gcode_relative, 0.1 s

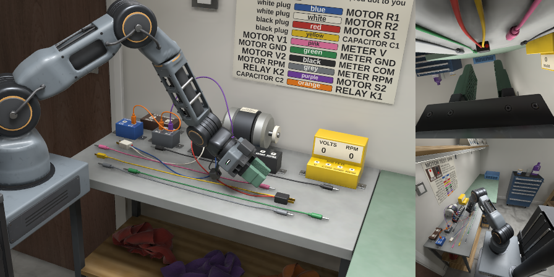R 409 -462 859, 3 -85 -53, 100 3 0, 32. Base. Camera -733 -807 1492, 84 36 -41, 41 -91 3

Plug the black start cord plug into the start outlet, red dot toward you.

G91 G1 X0.3 Y-10.5 Z-1.8 A0.0 B0.0 C-3.0 S34.6
